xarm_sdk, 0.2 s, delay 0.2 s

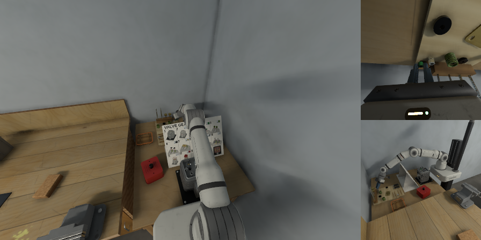R 900 -26 47, 53 18 -83, -32 95 -1, 13. Base. Camera 8 132 785, 75 -16 -64, -21 -98 0
arm.set_servo_cartesian([900.4, -26.4, 47.3, -179.6, 34.2, -160.9])
arm.set_gripper_position(99)
base.move(0.0, 0.0, 0.0)

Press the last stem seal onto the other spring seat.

arm.set_servo_cartesian([856.4, -22.2, 133.9, -170.9, 28.1, -139.6])
arm.set_gripper_position(0)
